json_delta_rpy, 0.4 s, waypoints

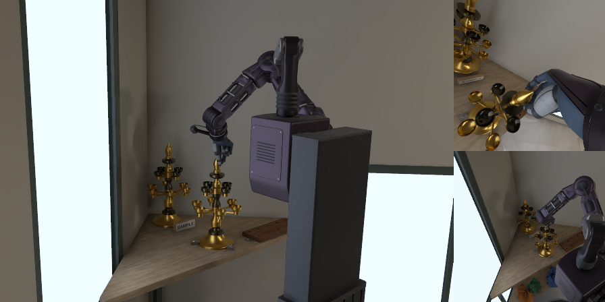R 452 -124 312, 0 -1 -100, 48 -88 1, 9, tips 7 29 102, 20 60 105, 3 41 99, -8 34 48, -18 34 43. Base. Camera -804 1033 704, 71 -67 -20, -69 -73 2

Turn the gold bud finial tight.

{"arm": {"position": {"x": 4.8, "y": 2.3, "z": 0.7}, "rotation": {"roll": 0.3, "pitch": -0.2, "yaw": 0.3}, "grip": 0.63, "thumb": {"thumb_x": 3.9, "thumb_y": -18.4, "thumb_z": 2.0}, "index": {"index_x": 0.7, "index_y": 17.7, "index_z": 0.2}, "middle": {"middle_x": 0.3, "middle_y": 32.2, "middle_z": 6.3}, "ring": {"ring_x": -0.5, "ring_y": 0.0, "ring_z": 5.4}, "little": {"little_x": 0.0, "little_y": -1.3, "little_z": 4.2}}, "base": {"forward": 0.2, "left": 0.1, "turn_left": 0.0}}
